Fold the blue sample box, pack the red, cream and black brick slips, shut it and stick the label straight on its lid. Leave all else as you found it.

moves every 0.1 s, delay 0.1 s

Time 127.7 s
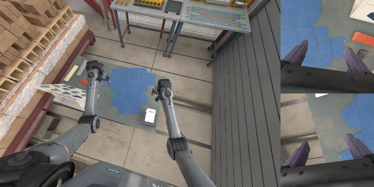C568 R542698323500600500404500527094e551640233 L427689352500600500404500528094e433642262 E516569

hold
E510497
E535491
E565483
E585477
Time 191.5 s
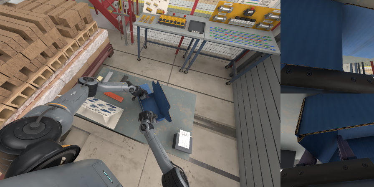C562 R538713303549587512470504595050e542639216 L523719359553583516471500596006e431615323 E541562

R504506490496500499500
R504506490495500499500
R503506491495500498500
R503506492495500498500
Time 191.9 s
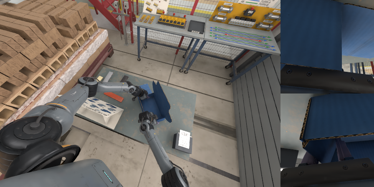C562 R539715300550586507470510595032e541639216 L524719359553583516471500596006e431615323 E541562

hold
R501506496496501499500
R501506497
R501506497497500499495
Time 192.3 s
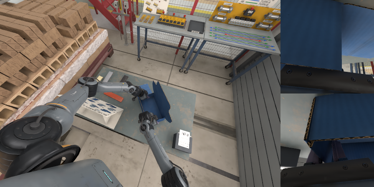C562 R540715299550586506470511595026e541639216 L524719359553583516471500596006e431615323 E541562

R501506497497500499508 L498506498500500499516
L498503498
L498499497
L498497498
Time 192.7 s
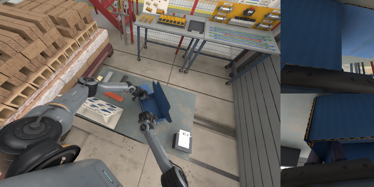C562 R540715299551586505470512595026e541639216 L524719359553583516471500596006e431615323 E541562

R501506498
R500508498
R500509498
R500511499
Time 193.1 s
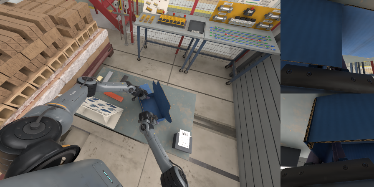C562 R540716299551586505470512595026e540639217 L523718358554583516471500596022e430615323 E541562

R500512499
R500511498
R501511498
R501512498
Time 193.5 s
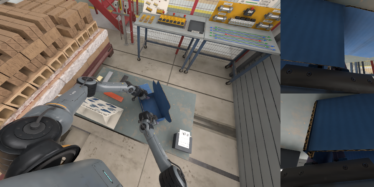C562 R540718299550586504470513595026e539639217 L523718358554583516471500596022e430615323 E541562

R501512498e499498504
R502512498
hold
R502511498
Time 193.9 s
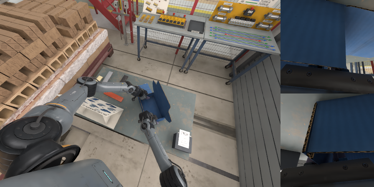C562 R539718299549587503470513595026e539638218 L523718358554583516471500596022e430615323 E541562

hold
hold
hold
hold
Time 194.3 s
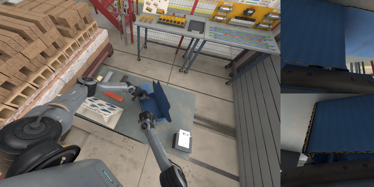C562 R539718299549587503470513595026e539638218 L523718358554583516471500596022e430615323 E541562

L498499500
hold
L499500500
hold
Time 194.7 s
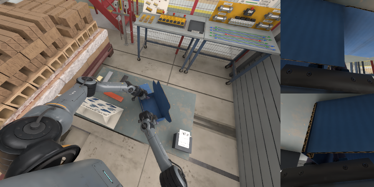C562 R539718299549587503471513595026e539638218 L523717358554583516471500596022e430615323 E541562

hold
R502512498
R502514498
R502515498
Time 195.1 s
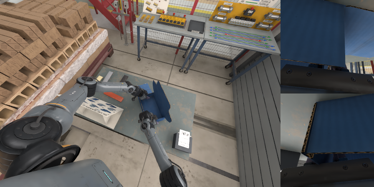C562 R539719299549587503471513595027e539638218 L523718358554583516471500596022e430615323 E541562

R502516498
R502516498e497496507
R503517498
hold
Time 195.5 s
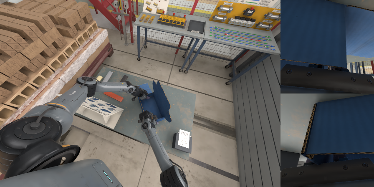C562 R539719300548588504470512595027e540638218 L523718358554583516471500596022e430615323 E541562

R503516496
R503509497503500496500
R502503498506500497500
R502502497504499497500
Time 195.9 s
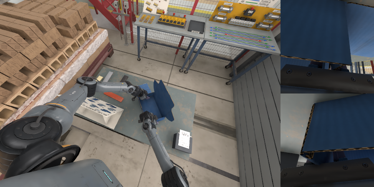C562 R539719300547588507471509595026e541639217 L523717359554583516471500596022e430615323 E541562

R502503497502499497508
hold
hold
hold
hold
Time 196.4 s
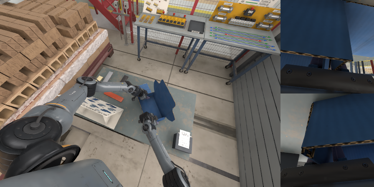C562 R539718300548587509471507595024e543639215 L523717359554583516471500596022e430614323 E541562

R501504497500499498508
hold
R501504497500499498508
hold
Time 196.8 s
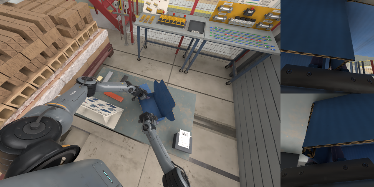C562 R539718300548587508471507595022e543639215 L523717359554583516471500596022e430615323 E541562

R501505498500499498508
hold
R501505498501499498508
hold
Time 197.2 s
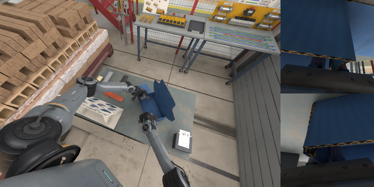C562 R539718300548587509471507595021e543639216 L523717358554583516471500596022e430615323 E541562

R501505498500499498508
R501504497499499498500
R501503496496499497500
R501502496494498496508
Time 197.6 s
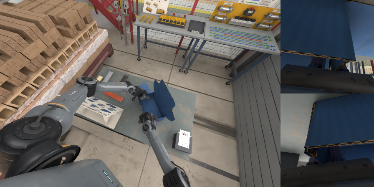C562 R540718299549587507470509595019e542639216 L523717358554583516471500596022e430614323 E541562

R501504497496498497500
R500506498
R500508498
R500510498
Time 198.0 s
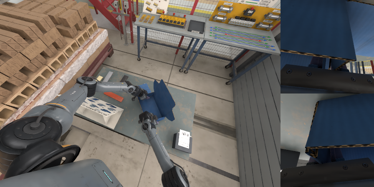C562 R540718299550587505469512594019e542638217 L523717358554583516471500596022e430615323 E541562

R500511497
R501512497
hold
hold
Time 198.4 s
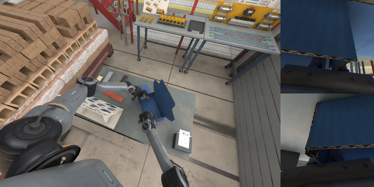C562 R539719299549587505469512594019e541639217 L523718358554583516471500596022e430615323 E541562

R501512498
R501513498
R501514498
R501516497
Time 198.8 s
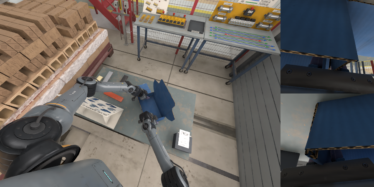C562 R539719299548588505469512594020e541639217 L523718358554583516471500596022e430614323 E541562

R502517497
R502517497
R502517497
R502516497
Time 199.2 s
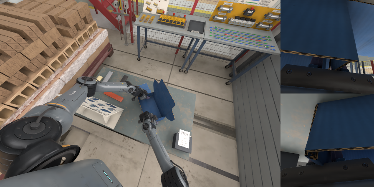C562 R539719299547588505469511594020e541639217 L523718358554583516471500596022e430615323 E541562

R502509498502500496500
R502502499505500497500
R502500499504499496500
R501501498502498496508
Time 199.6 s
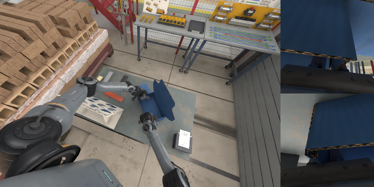C562 R539718299547588509470507595018e543640215 L523717358554583516471500596022e430614323 E541562

R500503498501499498500
R500504498500500499508
hold
hold
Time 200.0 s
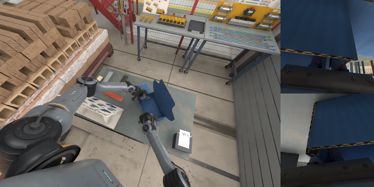C562 R540718299548587509469507595017e543639215 L523717358554583516471500596022e430614323 E541562

R500504498500499498508
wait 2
R500504498500499498490 L497480501500499500540
L495460503500498500540e480477511
R500502498498500498493 L494451506500498500540
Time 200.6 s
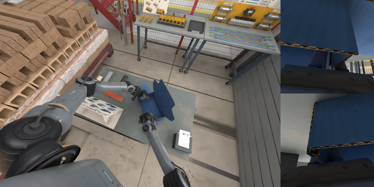C562 R539718300548587511469505595015e544640214 L523714358554583516471500596022e428613324 E541562

R501500496497499497493 L493457507499498501540
R511500487497496497493 L485476516498497506500
R523502479496493497500 L478495526496496510500
R529503475496491498500 L476505530495495512500
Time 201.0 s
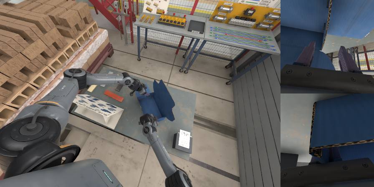C562 R542718297547587515465503594013e551641208 L517697365548586518466500594063e422602329 E541562

R527503476496492498500 L474506531495495513500
R521502480496494497500 L472505532495494514500
R516503485496495497500 L473505532495494513500
R509505490 L473505532496495513500
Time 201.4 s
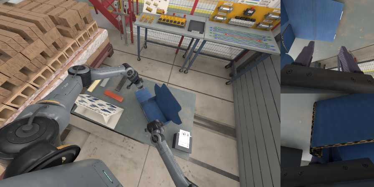C562 R552718289545587520455503589013e560643197 L505699379529595514458500591063e432600331 E541562

R504508494 L474508528496495513500
L484519517497497508500
L495530505
L499523499
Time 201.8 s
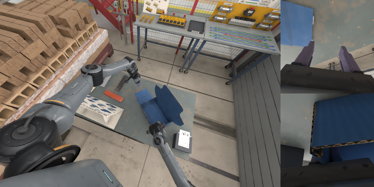C562 R553719288544587520454503589013e560643196 L497704389515598510453498588063e445601331 E541562

L500508499
hold
hold
R501506496496500496500
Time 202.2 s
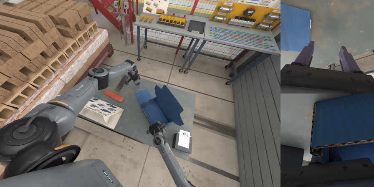C562 R553718288544587521454503589013e560643196 L497709389515598510453498588063e450604329 E541562

hold
L500501499
L500502499
hold
L500501499
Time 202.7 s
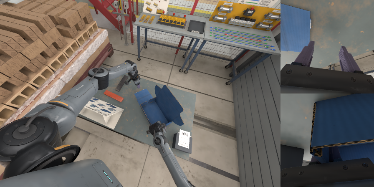C562 R553718288544587520454503589013e560643196 L497710389515598510453498588063e450604329 E541562

hold
hold
hold
R502506497 L498500499500499500500 B499502498
R502506498496499496500 L496500499 B498504495
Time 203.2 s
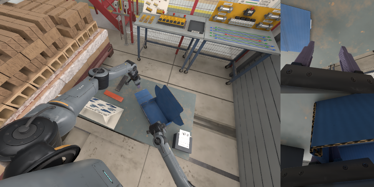C562 R553718288544587520454503589013e560643196 L497710388515598510453498588063e450604329 E541562

R503506500497498496500 L494500500500498500500 B497506492
R503506501497498496500 L495500499500498500500 B496507489
R503506501496497496500 L493500499500498500500 B495509487
R504506502496497495500 L492500499500497500500 B495510485
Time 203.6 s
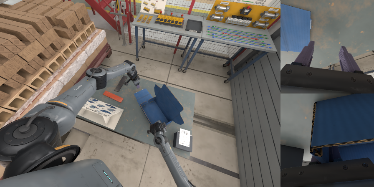C562 R554718289543587522451502587013e561643197 L495710388514598511451498587063e447604329 E541562

R504506502497497496500 L490501498500496500500 B494512483
R504506503497496496500 L490501498500496500500 B494513482
R504506503497496495500 L489500498500496500500e488496504 B494513482
R504506503497496495500e503495512 L491500498500497500500e488496503 B493513481
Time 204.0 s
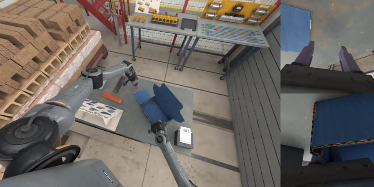C562 R555718292542587524446502584013e561643197 L491710388514598511446498584063e441604329 E541562

R504506504497496495500 L490500497500497500500 B493514480
R504506503497496495500 L489501496500496500500 B493514480
R504506503497497495500 L490500497500496500500 B493513481
R504506503497497495500 L491500497500496500500 B494512482
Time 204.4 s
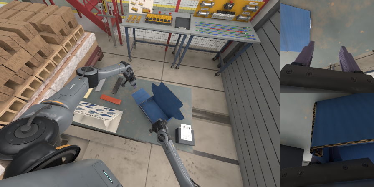C562 R557718295540587527441502581013e562642199 L486709387513598512441497581063e436603330 E541562

R504506502497497495500 L492501497500497500500 B494512484
R504506501497498495500 L492501498500497500500 B495511485
R503506501497498495500 L493500497 B495509487
R503506500497498495500 L495500498500498500500 B496507489
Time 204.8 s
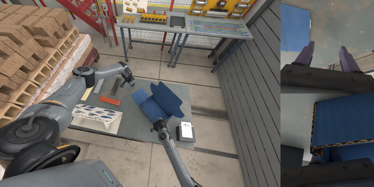C562 R558718298539587529437502578013e562641200 L483709386512598513437497578063e430603330 E541562

R502506499 L495501498 B497506492
R502506498 L498501498499499500500 B498504494
hold
R502506496497500495500 L500500499
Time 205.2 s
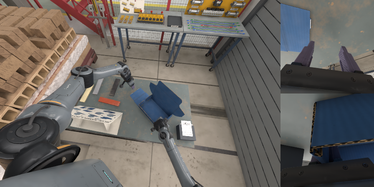C562 R558718299538587530436503577013e562641201 L481710386512598513436498577063e429603330 E541562

hold
hold
hold
R500503499500500500500 L501515501
R500505499 L503529502
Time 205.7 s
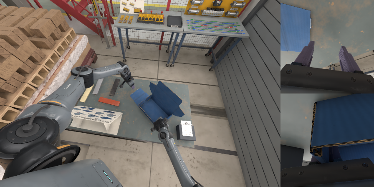C562 R558718299538588530436502577013e562641200 L481710386512598513436498577063e432604330 E541562

L503531499
L501523499501500500500
R500506498 L503512494
L507504489
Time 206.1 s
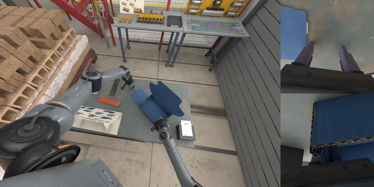C562 R558718299537588530436501577013e561641200 L483721386512598513436498577063e439609327 E541562

L506502491
L504501495
L504494495
L505487494
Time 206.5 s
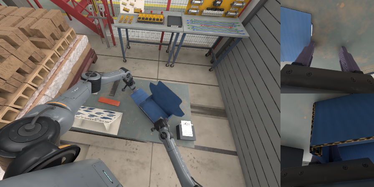C562 R558718299537588530436501577013e561641200 L484721384511598514436497577062e438610327 E541562

L506483493
L508482492
L509482490
L511484488
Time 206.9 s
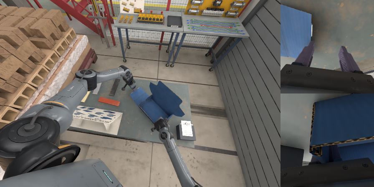C562 R558718299537588530436501577013e561641200 L485715382511598514436496577062e432606328 E541562

L512486486
L513489484
L516494481
L518500478e503500501
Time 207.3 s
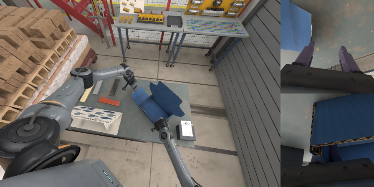C562 R558718299537588530436501577013e562641200 L489707378511598514436496577062e428603329 E541562

L518509477
L512515483
L507519490
L504520494
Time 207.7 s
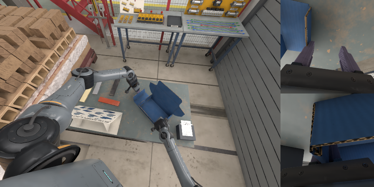C562 R558718299537588530436501577013e561641200 L495710370512598513436498577063e431605329 E541562

L501519497501500501500
L501516496
L505504492
L509491488504499500500
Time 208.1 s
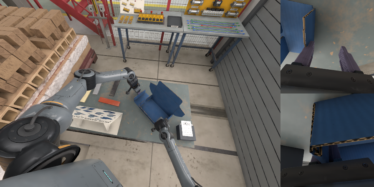C562 R558719299537588530436501577013e561641200 L496711369514599510437501577063e432606328 E541562

L515484483501501494500
L519481480496503488500
L519486481493504485500
L521492479491505483500
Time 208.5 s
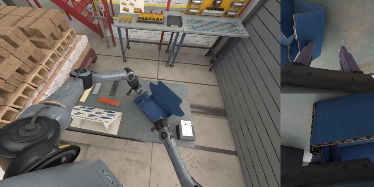C562 R558718299537588530436501577013e561641200 L501705363521597509438506578063e426604329 E541562

L521498477490505483500
L520502479491505484500
L516503483494504487500
L511503487496503492500e500503498
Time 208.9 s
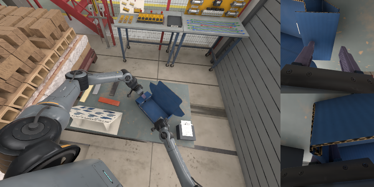C562 R558718299537588530436501577013e561641200 L512704353547588492450534580063e421608326 E541562

L506502493
L502502497500500499500
hold
L498502500500500500500
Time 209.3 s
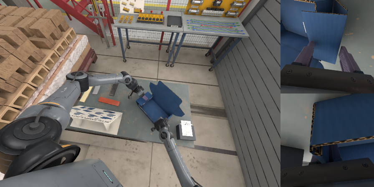C562 R558718299537588530436501577013e561641200 L514704351551585489453538580063e422608326 E541562

hold
hold
L501502498501500500487
L503503496502499500500
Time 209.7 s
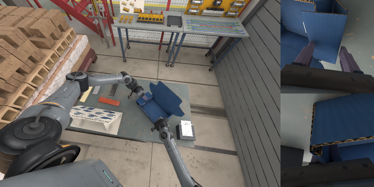C562 R558718299537588530436501577013e561641200 L514704351552585489454539580063e421608326 E541562

L505502493
L507500491502498502500
L509499488506497505500
L510498485508496507500
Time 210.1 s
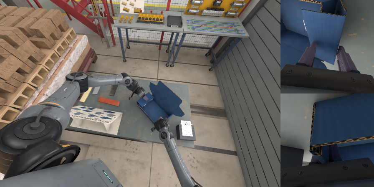C562 R558718299537588530436501577013e561641200 L517703348552585492452536580051e421609326 E541562

L508497488509496507500
L506499491508496507500
L504504495507497506500
L502508498506497504500
